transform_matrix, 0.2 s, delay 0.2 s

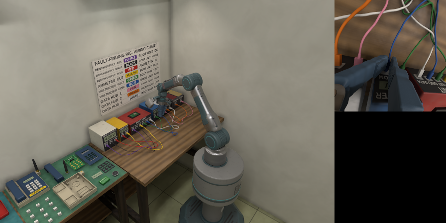R 621 -107 53, 2 16 -99, 2 99 16, 8. Base. Camera -512 1146 1087, 56 -66 -51, -77 -64 -1
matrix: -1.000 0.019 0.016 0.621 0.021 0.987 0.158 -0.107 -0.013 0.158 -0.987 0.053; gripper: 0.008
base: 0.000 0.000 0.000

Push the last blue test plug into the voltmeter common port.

matrix: -1.000 0.018 0.014 0.620 0.020 0.987 0.159 -0.103 -0.011 0.159 -0.987 0.049; gripper: 0.014
